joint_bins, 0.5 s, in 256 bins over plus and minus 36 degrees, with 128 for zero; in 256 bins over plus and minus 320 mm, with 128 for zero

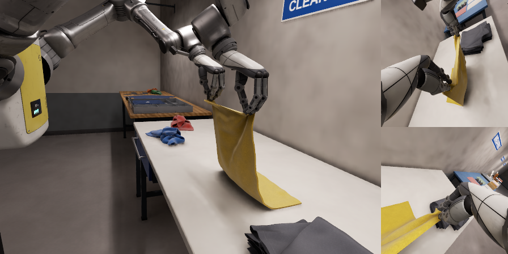R joints 116 58 -106 95 -99 86 -67, 655 -232 1134, 8 1 -100, 57 -82 4, 0, tips 17 40 135, 27 55 136, 8 55 136, -11 51 132. L joints 124 49 -119 110 97 -20 27, 656 16 1135, 9 0 -100, -56 83 -5, 0, tips 17 -45 135, 29 -58 137, 6 -57 135, -11 -52 132. Torso joints 732. Base. Camera 309 -734 1227, 33 91 -24, 94 -33 3

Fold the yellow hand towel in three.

118 128 124 149 124 126 147 0 128 128 128 128 128 128 128 128 128 128 128 128 118 128 121 144 113 143 125 0 128 128 128 128 128 128 128 128 128 128 128 128 128 128 128 128
